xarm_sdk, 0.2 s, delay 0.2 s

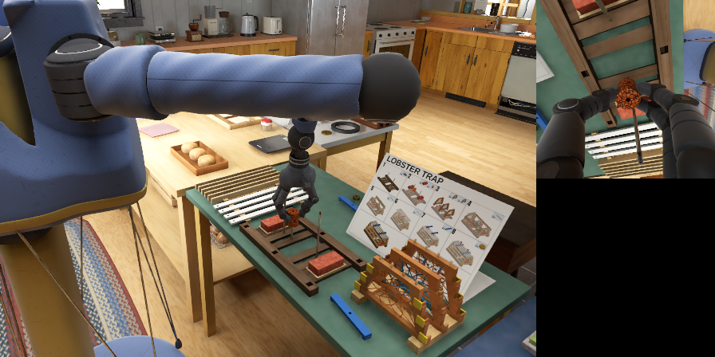R 610 -141 894, 1 8 -100, -99 16 1, 28, tips 0 -24 176, 15 26 178, -15 26 178. Camera 96 -1127 1575, 35 82 -45, 92 -39 1
arm.set_servo_cartesian([610.3, -141.5, 894.4, 179.6, 4.5, -99.2])
arm.set_gripper_position(157)
arm.move_thumb(0.0, -24.3, 176.2)
arm.move_index(15.2, 26.1, 177.9)
arm.move_middle(-15.2, 26.5, 178.1)

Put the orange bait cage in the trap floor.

arm.set_servo_cartesian([609.7, -141.7, 889.1, 179.6, 4.5, -99.2])
arm.set_gripper_position(74)
arm.move_thumb(0.0, -13.7, 173.2)
arm.move_index(15.2, 17.7, 175.5)
arm.move_middle(-15.2, 18.0, 175.8)
